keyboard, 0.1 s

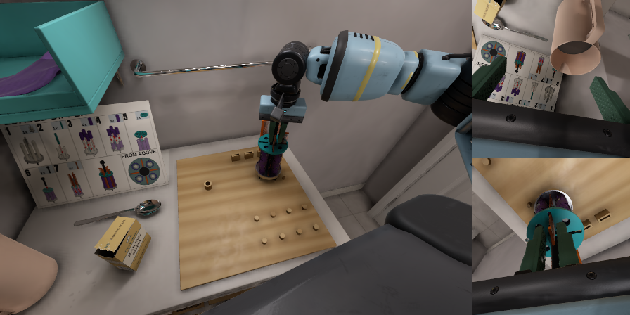R 116 345 426, 0 100 3, -99 -1 13, 16. L -421 199 36, -16 90 39, -93 0 -37, 110. Base. Camera 560, 0 71 70, 100 0 0

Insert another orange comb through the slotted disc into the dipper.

-
